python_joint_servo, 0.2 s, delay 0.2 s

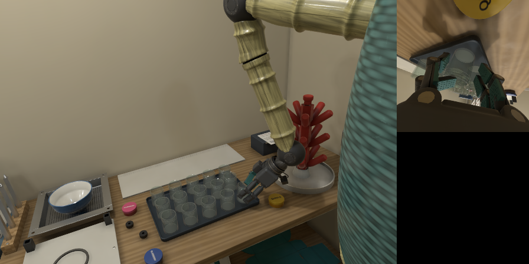R joints 105 -2 -6 127 -26 62 -6, 568 -187 54, 57 31 -76, -48 88 0, 64. Torso joints 819. Camera 72 430 673, 70 -58 -42, -67 -74 -9
arm.servo_j([1.836, -0.031, -0.102, 2.216, -0.453, 1.086, -0.101])
arm.gripper.move(0.064)
torso.move(0.819)

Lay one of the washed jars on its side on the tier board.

arm.servo_j([1.878, -0.038, -0.109, 2.247, -0.464, 1.079, -0.086])
arm.gripper.move(0.054)
torso.move(0.818)
